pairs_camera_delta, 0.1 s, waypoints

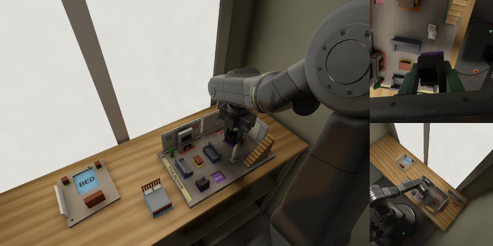R 168 48 706, 2 71 70, 72 47 -50, 37. Base. Camera 731, -2 -71 -70

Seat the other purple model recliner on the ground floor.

position x=-17 y=+29 z=-5 rotation rx=+0.1 ry=+4.9 rz=+5.5 grip=-8 | base forward=+0 left=+0 turn_left=+0.0
